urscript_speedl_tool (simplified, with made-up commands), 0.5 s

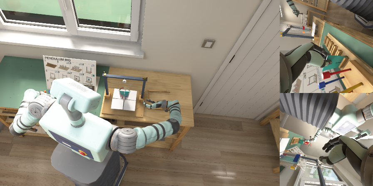R 133 1227 711, -75 26 61, -66 -33 -67, 22, tips 12 22 104, 20 56 105, 5 57 105. L -576 1392 804, 3 87 50, -100 0 6, 0, tips 13 -34 104, 20 -46 105, 5 -47 105. Base. Camera 1486, 6 84 54, 100 -7 0

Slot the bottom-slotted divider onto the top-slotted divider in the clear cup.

right: speedl(in_tool([0.000, 0.001, 0.000, 0.00, 0.00, 0.00]), a=5)
right: rq_move(185)
right: set_thumb([0.000, 0.000, 0.000])
right: set_index([0.000, 0.000, 0.000])
right: set_middle([0.000, 0.000, 0.000])
left: speedl(in_tool([-0.049, -0.021, -0.101, -0.07, 0.16, 0.06]), a=5)
left: rq_move(253)
left: set_thumb([0.000, 0.000, 0.000])
left: set_index([0.000, 0.000, 0.000])
left: set_middle([0.000, 0.000, 0.000])
set_base([0.000, 0.000, 0.000])
